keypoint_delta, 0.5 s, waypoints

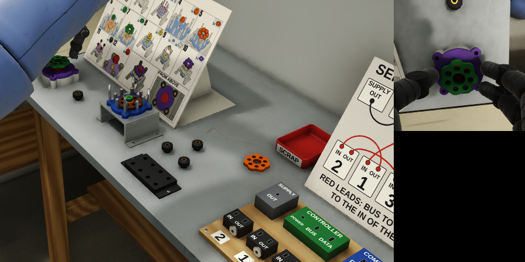R -310 753 1421, -1 100 0, -89 0 -46, 54, tips 0 -39 177, 15 37 178, -15 38 178. Camera 832, 3 56 83, 100 -5 0

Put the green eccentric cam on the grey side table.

R539460471426501493538499503t500523500i500479500m500477500
